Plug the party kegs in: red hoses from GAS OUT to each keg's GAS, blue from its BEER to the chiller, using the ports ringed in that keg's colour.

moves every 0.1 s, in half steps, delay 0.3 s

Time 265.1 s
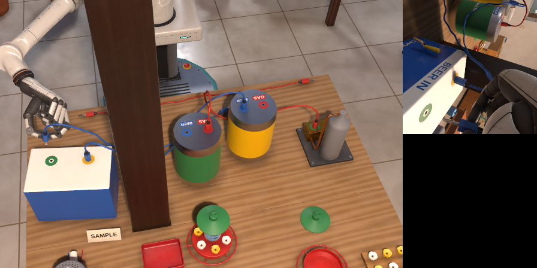C553 R384819481497542410599510502005t524547654i526582656m509564589r486561579l469559572e411775622

R503520495
R504518499497502499500
R503512501
R501502502498500501500t505522489i504482491m500500499l500501500
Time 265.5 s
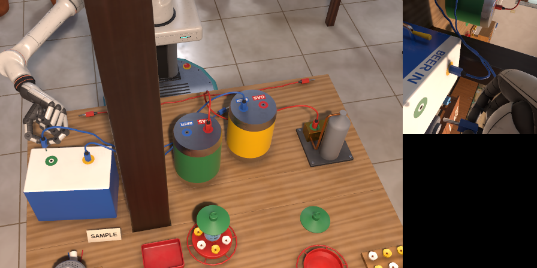C553 R383820476494539408600501494005t524547654i526582656m509564589r486561579l469559572e411777621

Rt504518491i503486494m500501497r500501498l500501498
Rt503514494i501490496l500501498
Rt503511495i498491496m500500499l500500499
Rm500499501r499500500l501500501
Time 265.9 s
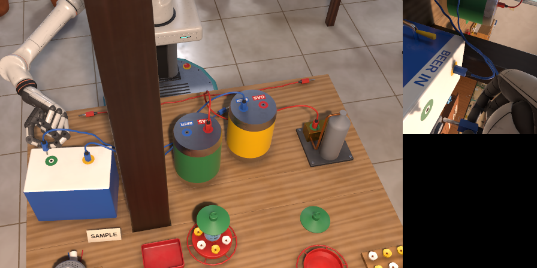C553 R383823476494537407600500493005t524547654i526582656m509564589r486561579l469559572e411778621

hold
hold
R503510501503500497500m500500501r500500501l501499501
R504522501506500494500
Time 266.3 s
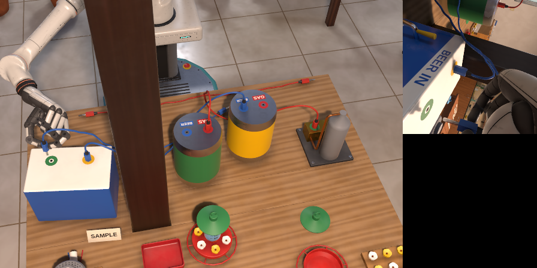C553 R383823476494537407600500493006t525547654i525583657m509565587r486562578l468560571e411778621

R504530501504500492500
R503528501503500495500
R501524502501500497500
R501518504
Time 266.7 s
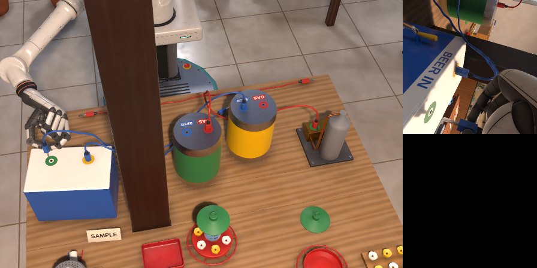C553 R384825476494540408600498493005t526547654i525583657m509564588r485562579l469560572e410780620

R501516504
R503516503
hold
R503502501
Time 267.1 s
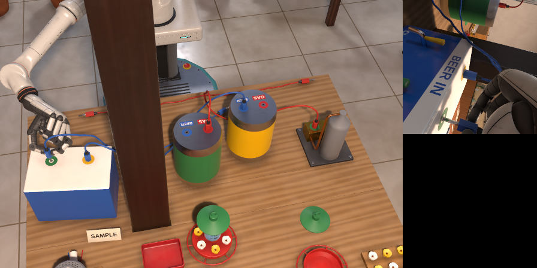C553 R384832475496541409600495493005t526547654i525583657m509564588r485562579l469559572e410783619

Rt502514494i502488494
Rt502513494i502489494
R501502504t502516493i503485492
R501510504t503519491i504483490
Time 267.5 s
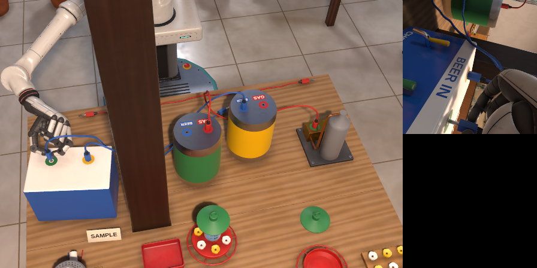C553 R384834476496541409600496493005t525547654i525583657m509564588r485562579l469559572e409783619

R501518502t503515493i503486492
R501514502t501505498i500495498
R501502502t500499500i498501500l500500501
Rt500498500i499501500l500500501
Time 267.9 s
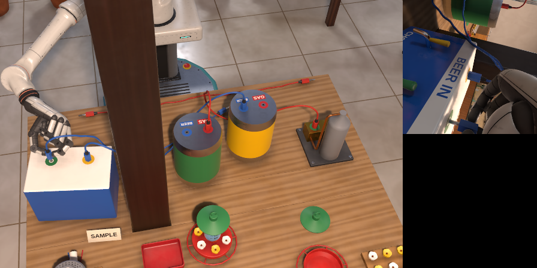C553 R384834476496541409600495493005t525548654i526583657m509564588r485562579l469559572e409783619

R501496502t501498500i500502500l501500500
R501494502t501498500i500502500l500500499
R501490502t500495501i499506500m500499503r500499502l501499501
R502482499t499496500i499507499m500498509r500500505l500500504
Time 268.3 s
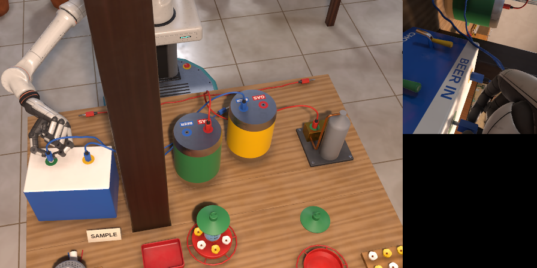C553 R384836476496541409600495493008t525546654i525585657m509564588r485562579l468559572e409784618

R501472497t499505501i500496500m500498516r500496514l502496513
R502470499t500508500i501495500
R503472501t500507500
R503482501i501495500
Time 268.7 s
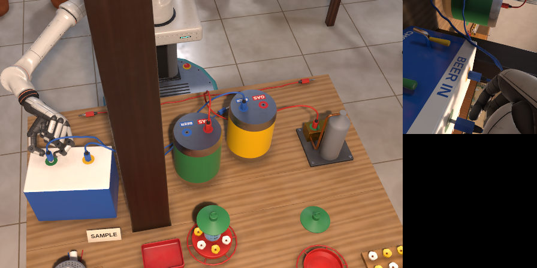C553 R384833475496541409600495493014t525542654i524591656m509562595r486561583l468559575e409784618

Ri500495500
Rt500501500i500495500
Rt500503500i500497500
R501500504t500503500
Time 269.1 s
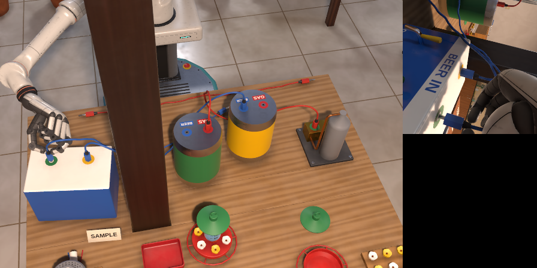C553 R384829475496541409600496493001t525550654i526582657m509562605r486557594l470555585e410783619

R501502504t500499500
R501506502t501506497i502492496m500500498r500500498l501501498
R503512501t502512494i503486493m500499495r500500496l501501496
R503516501t501509496i502490495r500500496
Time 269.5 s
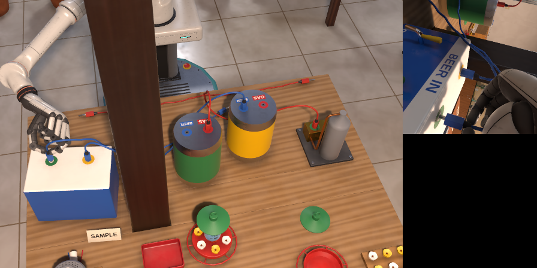C553 R384829475496541409600495493000t524552655i526581657m509562605r486557594l470555585e410783619

R503526503t501509496i501490495m500500495r500500496l501501496
R501542504t502510496m500500495r500500496l501501496
R501554504i502489494r500501496
R501556502t505511496i502488494m500500496r500501496l500501497
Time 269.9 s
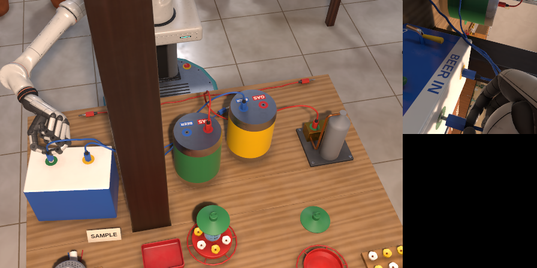C553 R384830475496541409600495493000t523553653i527578656m509561600r486557590l470556581e410783618

R501556502m500500496r500501496l500501497
R501556502m500500496r500501496l500501497
R503540501m500501497r500501496l500501497
R503538501
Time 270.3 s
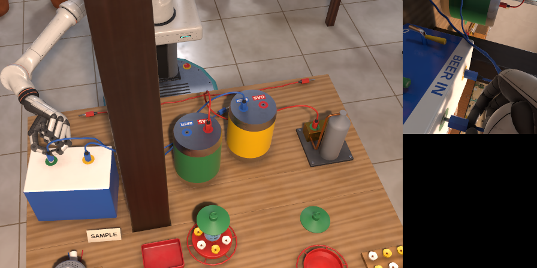C553 R384832475496540408600495493000t520553653i526579657m509561594r486558585l470558577e409784618

R503534501t505510497i502489495m500501499r500501498l500501498
R503516501t505505498i501494496m500500502r500500502l501499502
R502498499t505496501i500505499m500497506r500499506l501498505
R502490499t504490503i499512500m499499508r500498511l500499507
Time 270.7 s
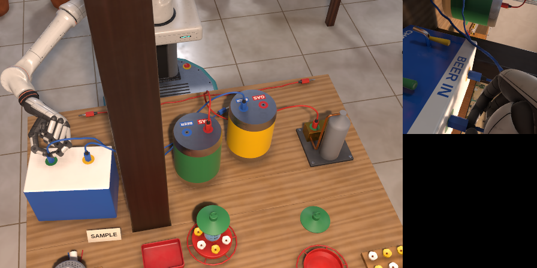C553 R384834475496541409600495493000t520553653i526579657m509562591r486559580l469559573e409785618

R503486501t503489503i498513501m499500507r500499510l500499505
Rt501491501m500501509r499499508
R501492504t500497499i499502500m500501507r499500506l500500502
Rt500500499m500500503l500500502
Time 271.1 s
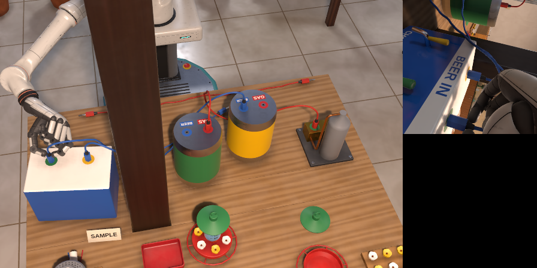C553 R384833475496542409600495493007t524546655i525587656m509561598r486557589l469557579e409785618

Rm500501501l500500502
R502498506t500499500i500501500l501500502
R502496518499498503500t500498500i500502500l501499502
R504492532r500500499
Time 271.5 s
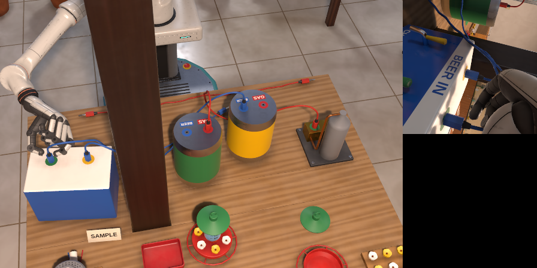C553 R384832475496541409600495493014t525541655i524592657m509561605r485557596l469557582e409784618

R510492543494494508500r500500498
R517494547492490513500r500500497
R524496547487486517500
R529496545483482520500
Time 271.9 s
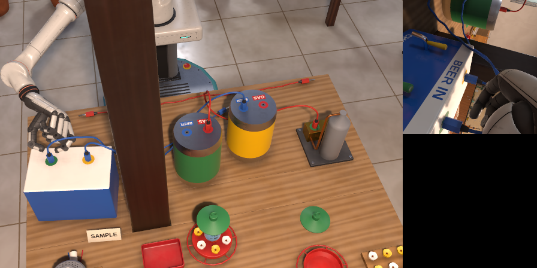C553 R385831481496539408600499495018t525540655i524594657m509562605r485557596l470556584e410776622

R533498544481478525500
R538496538477478526500
R541496535477478526500
R540494533475478527500
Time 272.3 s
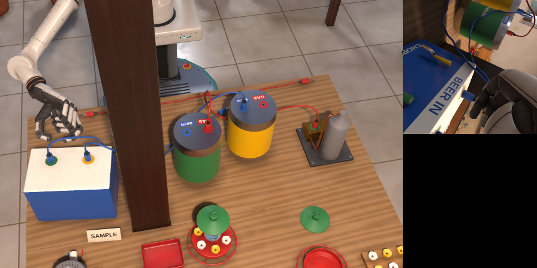C553 R390830489501528404599511505018t525539655i524594657m509562605r485557594l470556584e412768626

R541492531475478527500
R541494531474478525500
R543492530473478526500
R543492530471478526500
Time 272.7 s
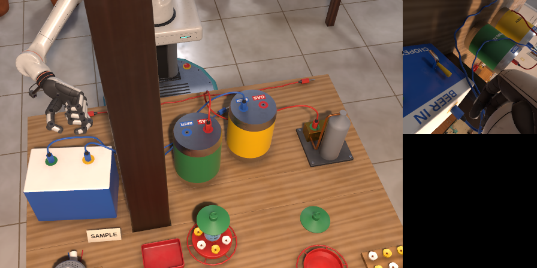C553 R398828496513510401593533515018t525539655i524594657m509562605r485557594l470556584e415761630

R543490530473478526500
R543492530473478528500
R544490532471480526500
R545492534471480526500
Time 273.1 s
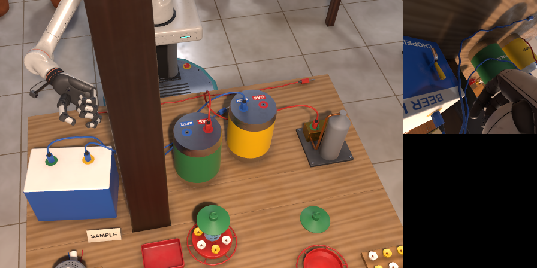C553 R408826503527493404582555519018t525539655i524594657m509562605r485557594l470556584e417757633

R543492536473480526500
R543492536473480526500
R543494536473480526500
R546496540471480526500
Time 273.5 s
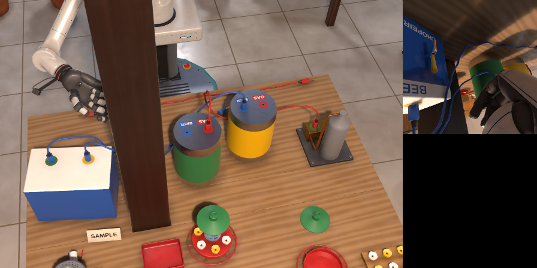C553 R419824510544479413566574516018t525539655i524594657m509562605r485557594l470556584e420753636

R547496542472480524500
R547496542472480524500
R547496542471480526500
R548500543471480526500
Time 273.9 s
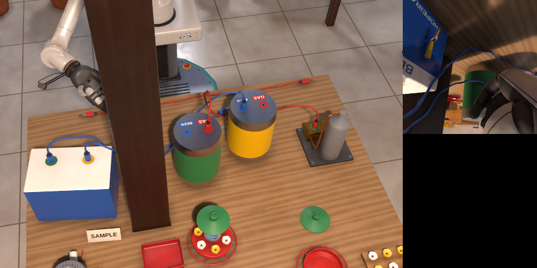C553 R429823519560472426548587506018t525539655i524594657m509562605r485557594l470556584e423749639

R548502545472480524500
R548502545471480522500
R550504549469480523500
R550506549469480523500
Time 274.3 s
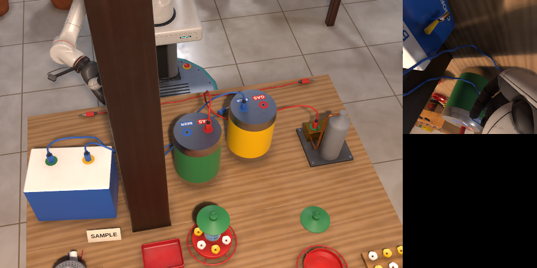C553 R440823530576470442531595491018t525539655i524594657m509562605r485557594l470556584e427745642

R550506551471480522500
R550508551469480521500
R553510552469480521500
R553510552468482519500
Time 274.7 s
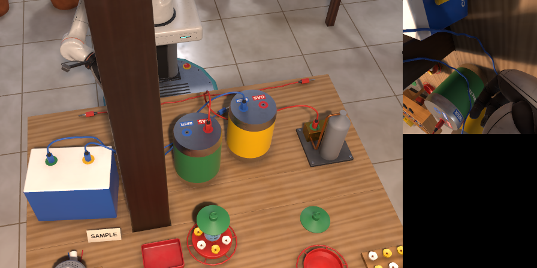C553 R452824541588472461517594472018t525539655i524594657m509562605r485557594l470556584e431742646

R553512554468482519500
R553516554466482519500
R553516552466482519500
R553518552468482519500
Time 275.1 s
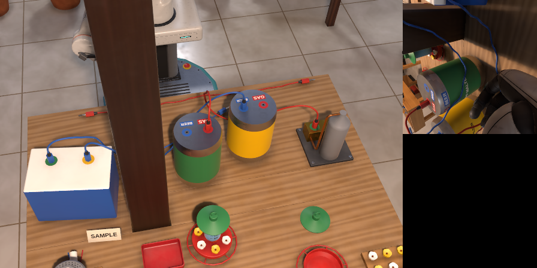C553 R464827553596479479509587451018t525539655i524594657m509562605r485557594l470556584e435739649

R551520553468484519500
R552522550468482519500
R551524547468482519500
R548528543469482521500
